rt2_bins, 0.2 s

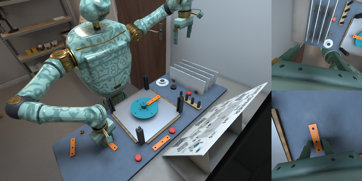R 477 -266 831, 0 0 -100, 19 -98 0, 36. L 384 393 1109, 0 0 -100, 0 -100 0, 110. Base. Camera 893 -313 1452, -65 40 -65, 62 78 -13

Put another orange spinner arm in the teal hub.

0 128 128 128 128 128 128 255 128 128 128 128 128 128 0 128 128 128
